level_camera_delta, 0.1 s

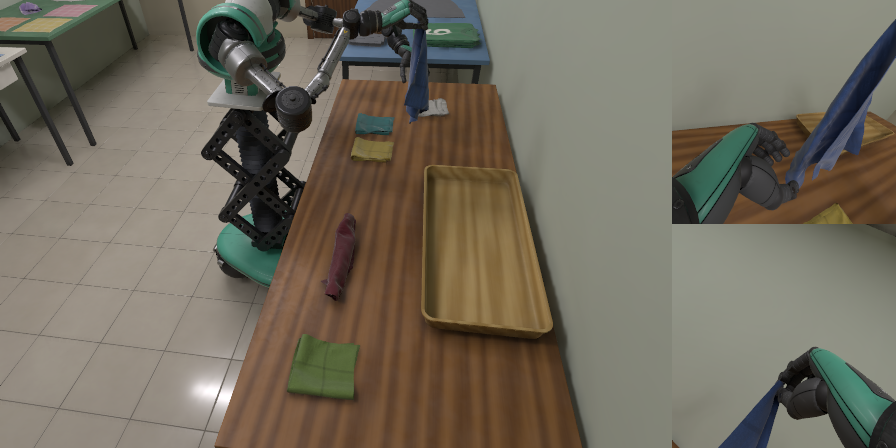R 241 463 1422, 81 57 14, 56 -82 10, 0, tips 15 47 121, 22 55 125, 4 51 123, -12 51 122, -28 52 109. L 245 684 1537, -19 64 -74, -96 4 28, 36, tips 15 -21 124, 21 -72 125, 4 -73 125, -13 -73 122, -28 -74 109. Base. Camera 1680, -2 66 75, 100 3 0

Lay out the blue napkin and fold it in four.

R500500500500500500501t503512494i498489495m500499499l500500500 L500500500500500500501t500500500i500499500m500500500r500500500l500500500 B500500500
